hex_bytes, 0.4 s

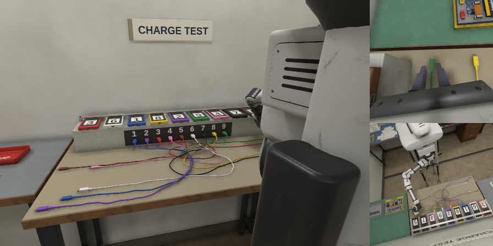R 413 372 916, 52 82 25, 42 1 -91, 25. Base. Camera 410, 0 33 94, 100 0 0

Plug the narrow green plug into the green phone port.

7E580F8F47E88017F2C61800800800
